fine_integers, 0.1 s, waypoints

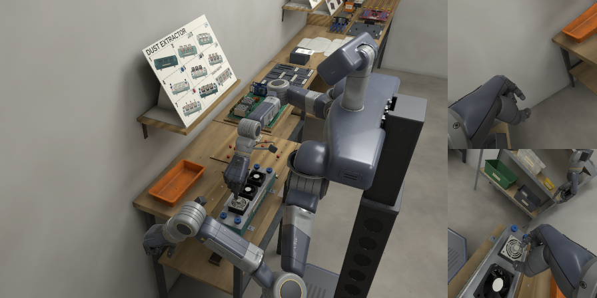R 343 96 110, 1 0 -100, -4 100 0, 21, tips 15 21 125, 15 70 125, 7 45 66, -10 40 59, -22 40 53. L 418 466 153, -1 0 -100, -100 1 1, 11, tips 15 -29 125, 15 -65 126, 7 -44 74, -10 -40 66, -21 -39 60. Base. Camera -69 1030 1064, 36 -72 -59, -90 -45 -1
34324,9555,11031,-550,31272,56,2126,1488,2103,12474,1482,6990,12527,654,4468,6577,-985,4008,5857,-2165,3984,5281,41829,46592,15255,22099,-22288,-97,1070,1547,-2877,12458,1529,-6534,12588,660,-4361,7380,-1002,-4002,6612,-2139,-3894,5954,0,0,0

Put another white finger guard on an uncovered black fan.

36560,3331,10854,-527,31314,145,2342,1504,1982,12473,1504,7298,12541,654,4362,7267,-1026,4036,6217,-2132,3987,5809,41855,46488,15303,22149,-22331,-4,1019,1605,-2885,12442,1515,-6522,12583,654,-4383,7400,-1010,-4090,6538,-2067,-3908,5958,-8,22,5
